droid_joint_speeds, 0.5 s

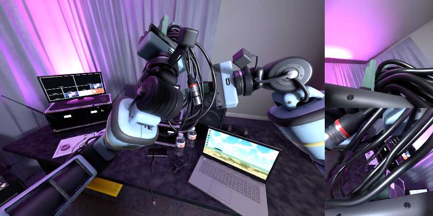R joints 90 19 -37 98 -85 67 -67, 479 33 587, 12 94 -31, 60 18 78, 0. L joints 84 11 -43 118 -42 -68 0, 489 99 759, 71 9 70, 58 -64 -51, 14. Torso joints 491. Head 14 26. Camera 138 23 696, 87 22 -44, 25 -97 0

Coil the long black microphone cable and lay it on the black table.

[-0.01, 0.14, 0.08, 0.09, 0.06, 0.03, 0.14, 1.00, 0.00, 0.00, 0.00, 0.00, 0.00, 0.00, 0.00, 1.00, 0.000, 0.00, 0.00]
